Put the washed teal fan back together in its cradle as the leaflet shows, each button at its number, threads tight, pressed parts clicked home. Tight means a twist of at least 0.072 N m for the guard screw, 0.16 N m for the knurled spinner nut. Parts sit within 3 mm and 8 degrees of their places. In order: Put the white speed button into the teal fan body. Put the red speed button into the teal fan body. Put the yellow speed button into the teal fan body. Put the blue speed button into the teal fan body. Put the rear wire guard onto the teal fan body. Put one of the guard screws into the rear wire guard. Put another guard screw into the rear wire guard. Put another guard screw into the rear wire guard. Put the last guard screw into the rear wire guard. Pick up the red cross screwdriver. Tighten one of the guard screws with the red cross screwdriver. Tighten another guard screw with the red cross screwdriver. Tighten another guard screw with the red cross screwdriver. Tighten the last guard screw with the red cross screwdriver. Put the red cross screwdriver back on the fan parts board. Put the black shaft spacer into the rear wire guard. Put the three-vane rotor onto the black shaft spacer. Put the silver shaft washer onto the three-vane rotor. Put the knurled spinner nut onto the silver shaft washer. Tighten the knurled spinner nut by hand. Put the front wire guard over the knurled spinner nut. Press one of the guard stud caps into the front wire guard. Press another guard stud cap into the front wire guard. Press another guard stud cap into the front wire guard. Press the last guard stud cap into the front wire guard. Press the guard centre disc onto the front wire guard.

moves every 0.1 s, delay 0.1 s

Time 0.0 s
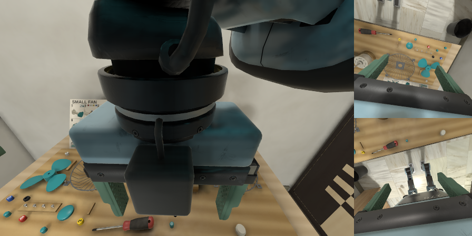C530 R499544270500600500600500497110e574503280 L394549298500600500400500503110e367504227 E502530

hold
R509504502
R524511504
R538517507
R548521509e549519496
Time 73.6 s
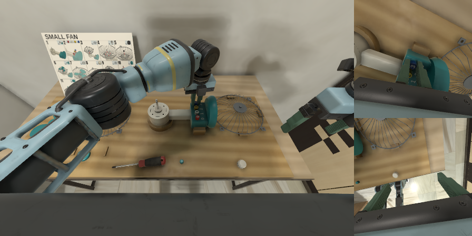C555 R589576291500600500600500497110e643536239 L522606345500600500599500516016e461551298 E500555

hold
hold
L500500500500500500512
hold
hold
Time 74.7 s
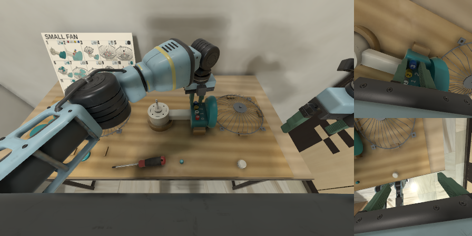C555 R589576291500600500600500497110e643536239 L522604345500600500599500516028e460550298 E500555

L490456498500492500493
L472464494500477500500
L455479490500462500500e445497509
L444491488499454500500
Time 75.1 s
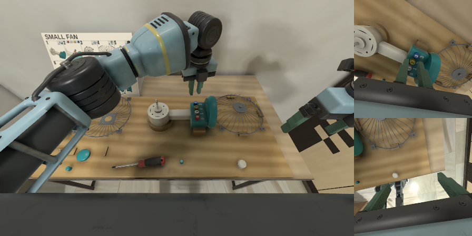C555 R589576291500600500600500497110e643536239 L517588344501600500595499532021e453544300 E500555

L442495487499451500500
L441498487499450501500e438501495
L442499487499451501500e440495491
L441502486499450500500e443500487
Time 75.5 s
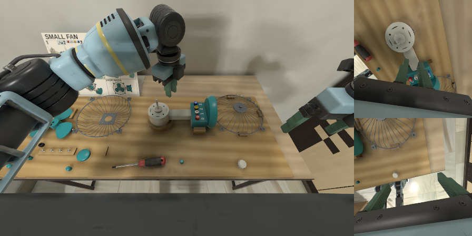C555 R589576291500600500600500497110e643536239 L493585339501600501552499585021e426545301 E500555

L441507486499450500500
L441510487499450500500
L442512487499450500500
L442513486499450500500
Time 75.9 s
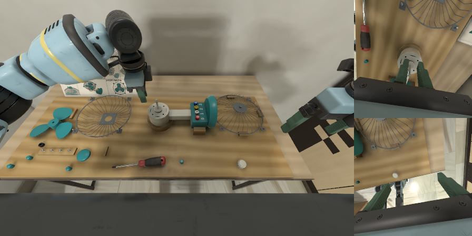C555 R589576291500600500600500497110e643536239 L468587333501600501481499598021e402547294 E500555

L442513487499451500500e454505468
L442512487499451500500e458503466
L443512487499451500500e461502464
L443512487499451501500e464501462
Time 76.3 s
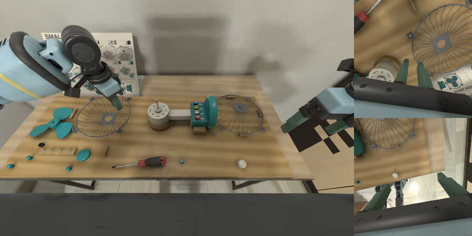C555 R589576291500600500600500497110e643536239 L443592328501600501420500560021e382550281 E500555

L443512487499451500500e468500461
L444511488500451500500e471498460
L445512487500452500500
L450511488500457500500
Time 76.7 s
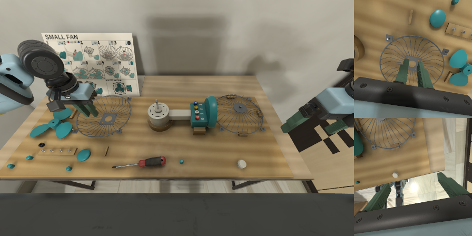C555 R589576291500600500600500497110e643536239 L418597323501600500400501491021e368550264 E500555

L457508491500463500500
L465507493499470501500
L473506494499477501500
L485503497500487500500
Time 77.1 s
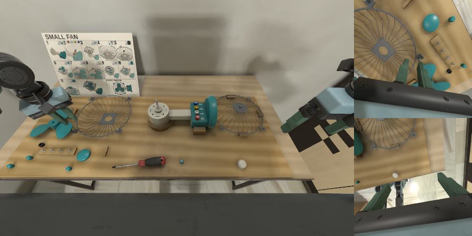C555 R589576291500600500600500497110e643536239 L399601319500600500421500439021e361549252 E500555

L495501499
hold
hold
L501508499
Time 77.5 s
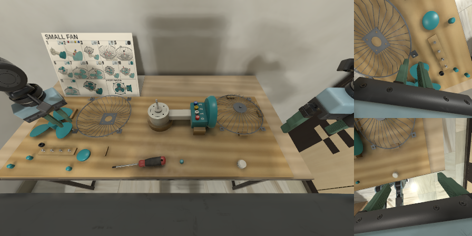C555 R589576291500600500600500497110e643536239 L395602318500600500429500430021e359548249 E500555

L501516497
L501522497
L501523498
L501520499
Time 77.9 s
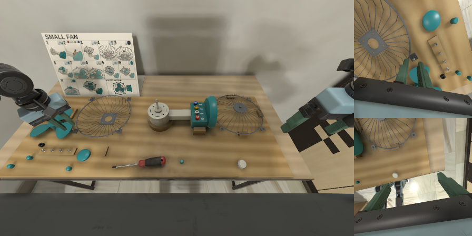C555 R589576291500600500600500497110e643536239 L395608317500600500428500430021e359550248 E500555

L500515500
L500508500501500500500
hold
hold
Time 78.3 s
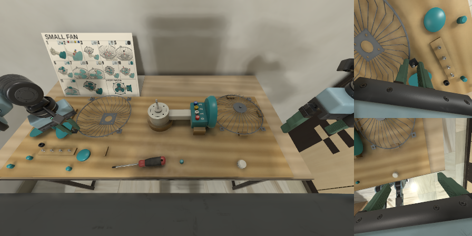C555 R589576291500600500600500497110e643536239 L395614317500600500428500430021e360552248 E500555

L500500500
L500500500500500500479
hold
hold
hold
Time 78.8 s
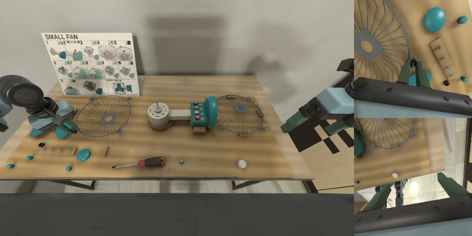C555 R589576291500600500600500497110e643536239 L395615317500600501428501430014e360552248 E500555

hold
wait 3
L500492501
L502483500
L513475500
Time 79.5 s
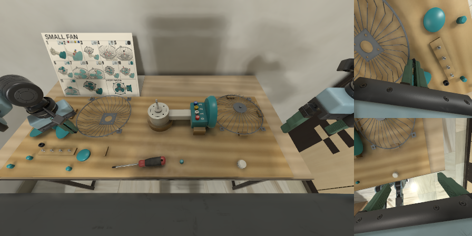C555 R589576291500600500600500497110e643536239 L395615317500600501428500430005e360551248 E500555

L525470498
L532466498
L535464498
L535464498
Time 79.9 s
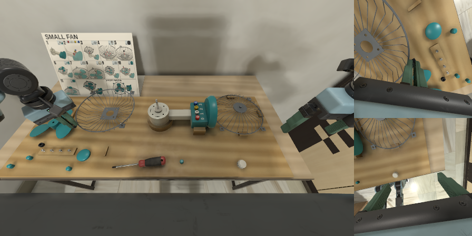C555 R589576291500600500600500497110e643536239 L404601316500600501428500430005e361550252 E500555

L535463499
L535464499e513492525
L536465498e515490527
L539469498e517486528
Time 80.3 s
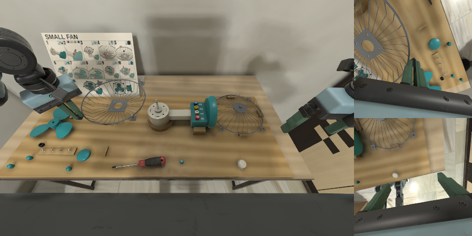C555 R589576291500600500600500497110e643536239 L417588315500600501428500430005e366548262 E500555

L542475498e518479527
L546482498500500499500e522477528
L548491497e526485529
L546495497e526485526
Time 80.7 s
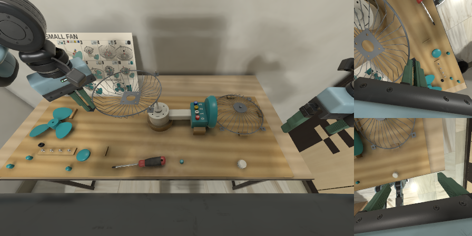C555 R589576291500600500600500497110e643536239 L437574314500600500429500430005e374540274 E500555

L542496498e525488523
L533497498e522491518
L525499499
L514498500
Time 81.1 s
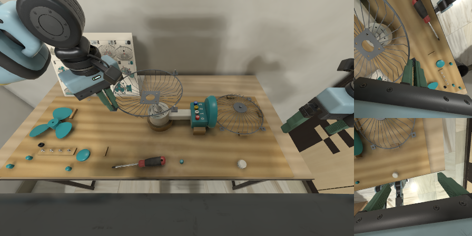C555 R589576291500600500600500497110e643536239 L455573312500600500429500430005e385535284 E500555

hold
hold
hold
L500510499502500498500
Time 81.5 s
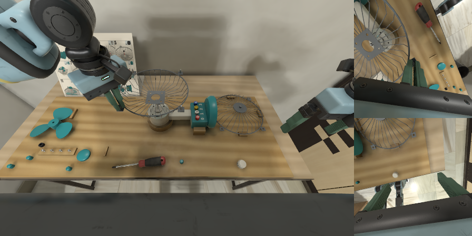C555 R589576291500600500600500497110e643536239 L458573312500600500428500430005e388535286 E500555

L500521499503500496500
L499528499
L499529500501500498500
L500526500
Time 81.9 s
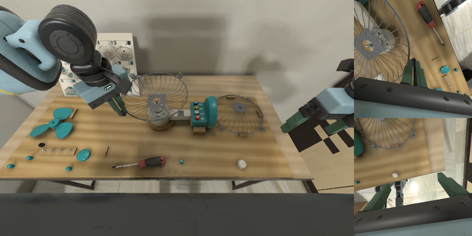C555 R589576291500600500600500497110e643536239 L458579312504600502429504430005e385539284 E500555

L501520500
L501511500
hold
hold
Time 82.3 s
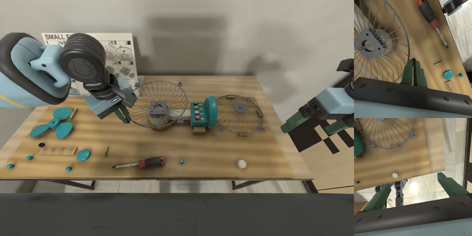C555 R589576291500600500600500497110e643536239 L458589312504600502429505430005e384544283 E500555

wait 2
L500499500500500500500
L500499501
L500499501499500501500
L500501501
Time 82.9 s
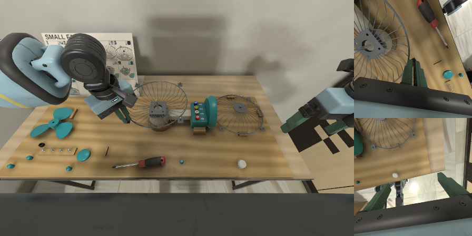C555 R589576291500600500600500497110e643536239 L458589312504600502429504430005e385544284 E500555

L501504500
L501505500
L500505500
L500505500
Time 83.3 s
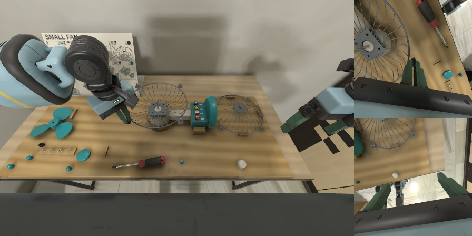C555 R589576291500600500600500497110e643536239 L459591312503600501429503430005e385544284 E500555

L500506500
L500506500
L500504500
L500500500
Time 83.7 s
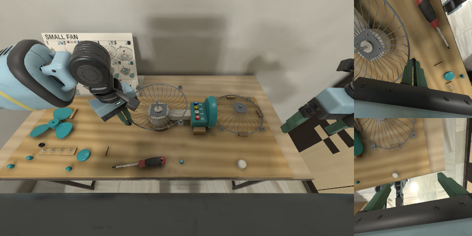C555 R589576291500600500600500497110e643536239 L459593312503600501428503430005e385546284 E500555

hold
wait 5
L500499500
L499499499
hold
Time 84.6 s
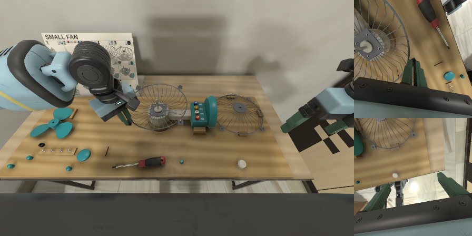C555 R589576291500600500600500497110e643536239 L458593312503600501429503430005e385546284 E500555

L500500500500499500513
hold
hold
hold
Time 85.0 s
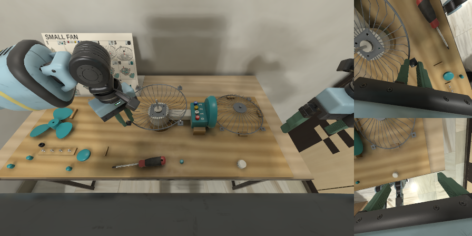C555 R589576291500600500600500497110e643536239 L458593312503600501429503429018e385546284 E500555

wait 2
L500490499
L497482499500501500504
L483482498500504500500
L466490496500508500500
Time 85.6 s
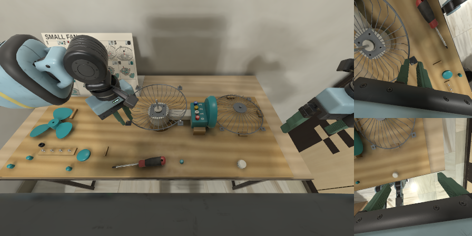C555 R589576291500600500600500497110e643536239 L458589312503600501429503430021e385544284 E500555

L453502494500511500500
L447513493500512500500
L445518493500512501500
L445519494500512501500e472501457
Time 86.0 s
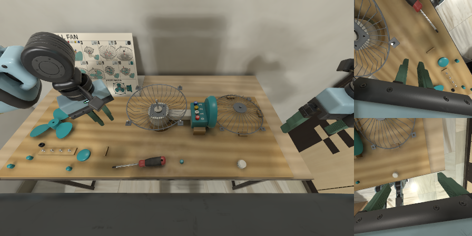C555 R589576291500600500600500497110e643536239 L440589310503600501419503441022e372544271 E500555

L446519494500512501500e475498457
L445519493500513501500e479499457
L445519493500513501500e484499461
L445518494500512501500e486495462
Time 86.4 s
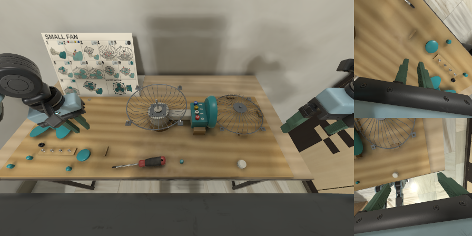C555 R589576291500600500600500497110e643536239 L416597307502600501410502457022e361545252 E500555

L446519494500512500500
L446518494500513500500
L446519493500513501500
L449517494500512501500
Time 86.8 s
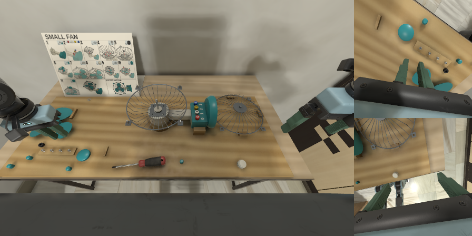C555 R589576291500600500600500497110e643536239 L392605305502600500403502474022e355543237 E500555

L455515495500510501500
L462513496500509501500
L469511496501507501500
L476509497501505500500
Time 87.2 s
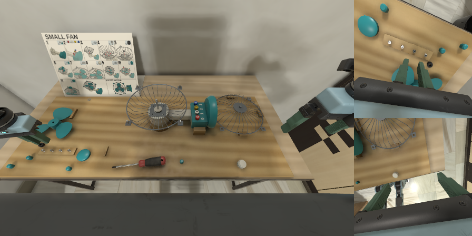C555 R589576291500600500600500497110e643536239 L374611303501600500401501488022e354542229 E500555

L487504498500503500500
L496501500
hold
hold
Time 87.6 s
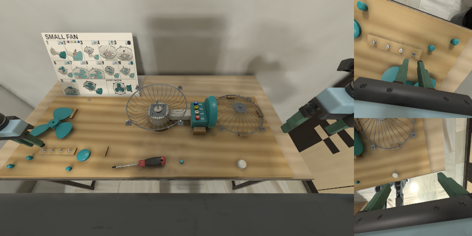C555 R589576291500600500600500497110e643536239 L366614302501600500400501495022e354542228 E500555

L500502497500516500500
L501505495500533500500
L501510494500543500500
L501513494501544500500
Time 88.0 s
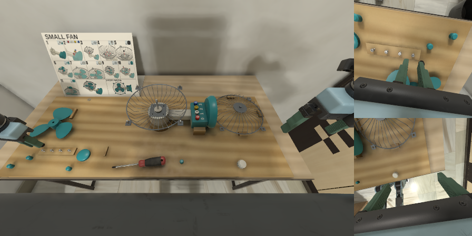C555 R589576291500600500600500497110e643536239 L366615301500600500402500518022e354542227 E500555

L501517495501531500500
L500517497500515500500
L500511499
hold
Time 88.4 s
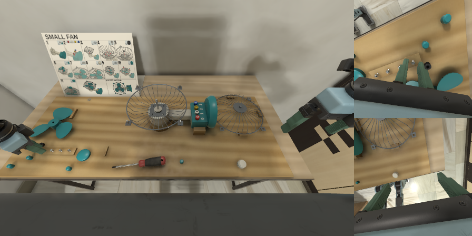C555 R589576291500600500600500497110e643536239 L366622299500600500420500560022e354542227 E500555

hold
L500500500
L500500500500500500478
hold
hold
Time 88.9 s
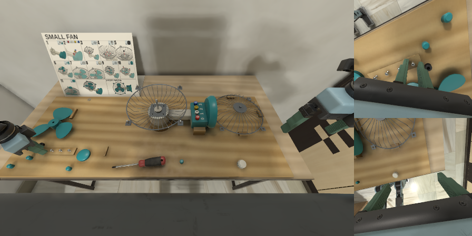C555 R589576291500600500600500497110e643536239 L366623299500600500420500560021e354542227 E500555

hold
L500488500
L503476501
L520474508500501500500
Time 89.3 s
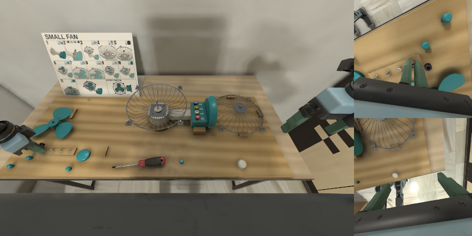C555 R589576291500600500600500497110e643536239 L366621299500600500420500560008e354542226 E500555

L539478515500502500500
L551481519
L554480520500502500500e505504533
L554479520500502500500
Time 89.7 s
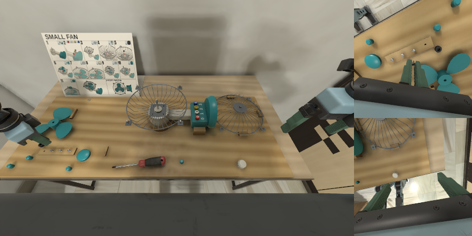C555 R589576291500600500600500497110e643536239 L377612303500600500421500561008e355543232 E500555

L555479520500502500500
L555481519500502500500
L555480520500502500500
L554479520500502500500
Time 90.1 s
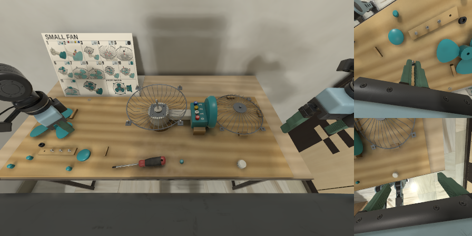C555 R589576291500600500600500497110e643536239 L404602312500600500423499564008e359545249 E500555

L555479521500502500500e527498548
L555479521500502500500e531496547
L555480520500502500500e534494545
L556481520500502499500e538494543
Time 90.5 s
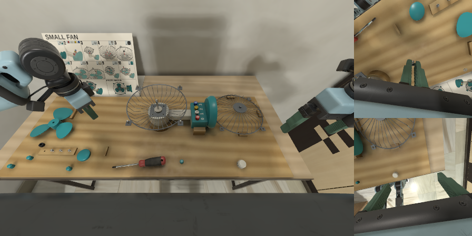C555 R589576291500600500600500497110e643536239 L428593321499600500425499566008e371545270 E500555

L555482520500502499500e540493539
L556484521500502500500
L557489521500502500500
L558492521501502500500
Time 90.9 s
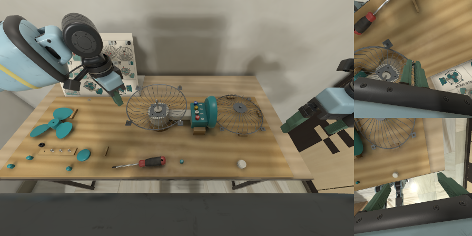C555 R589576291500600500600500497110e643536239 L452585330500600500427500568008e389542287 E500555

L558494521501502500500
L557499521e555494522
L554506520500502499500e553496517
L539519515
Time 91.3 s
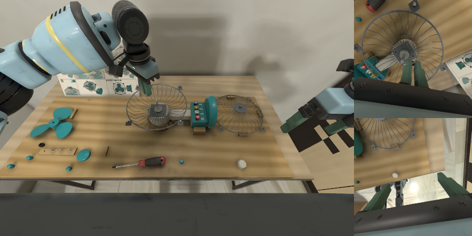C555 R589576291500600500600500497110e643536239 L477583338499600500429500570008e413540299 E500555

L524530510
L510531505
L503525501
L500514500
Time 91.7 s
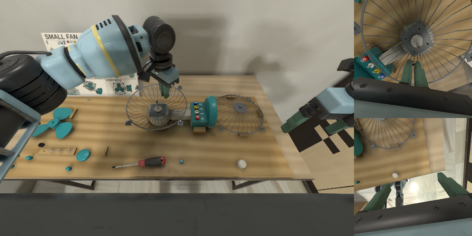C555 R589576291500600500600500497110e643536239 L490593342500600500430500571008e425544301 E500555

L499505500
hold
hold
hold
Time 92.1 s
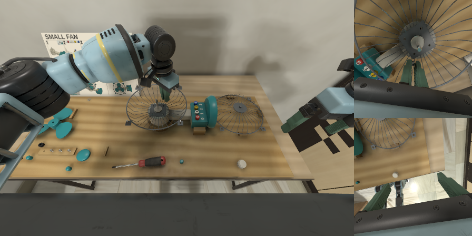C555 R589576291500600500600500497110e643536239 L490597343500600500429500571008e425546301 E500555

L499501499
L497503497
L496504497
L497504497
L497503497
